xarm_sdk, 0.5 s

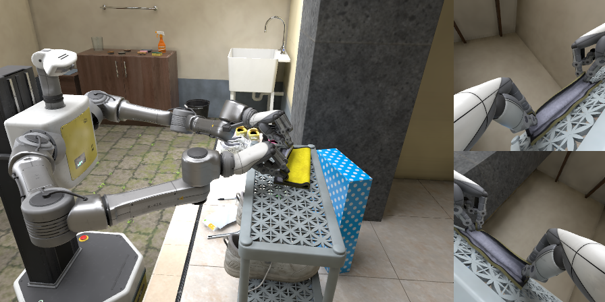R 853 -329 543, 77 17 -62, 60 14 78, 0, tips 17 41 135, 18 55 136, 7 48 68, -11 47 60. L 882 -149 545, 66 -42 -62, -53 33 -78, 0, tips 17 -41 135, 18 -55 135, 7 -48 68, -11 -46 60. Camera 750 -1083 972, -6 89 -45, 100 7 2
right.set_servo_cartesian([853.0, -328.5, 543.1, 128.3, 0.2, 102.7])
right.set_gripper_position(0)
right.move_thumb(16.9, 41.3, 135.4)
right.move_index(18.4, 55.1, 135.6)
right.move_middle(6.7, 48.4, 68.0)
right.move_ring(-10.7, 47.0, 60.3)
left.set_servo_cartesian([882.1, -148.6, 545.3, -128.4, 0.0, -122.4])
left.set_gripper_position(0)
left.move_thumb(16.8, -40.6, 134.9)
left.move_index(18.3, -54.5, 135.4)
left.move_middle(6.6, -48.3, 67.9)
left.move_ring(-10.8, -46.3, 60.1)

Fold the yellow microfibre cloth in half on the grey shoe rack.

right.set_servo_cartesian([845.5, -327.6, 535.5, 128.0, 0.1, 102.7])
right.set_gripper_position(5)
right.move_thumb(21.9, 79.5, 116.4)
right.move_index(25.7, 20.9, 116.0)
right.move_middle(6.7, 48.1, 68.0)
right.move_ring(-10.7, 47.0, 60.4)
left.set_servo_cartesian([875.2, -147.2, 535.0, -127.9, 0.0, -122.5])
left.move_thumb(21.7, -76.4, 117.6)
left.move_index(25.0, -21.5, 116.6)
left.move_middle(6.6, -47.9, 68.3)
left.move_ring(-10.8, -45.5, 60.8)
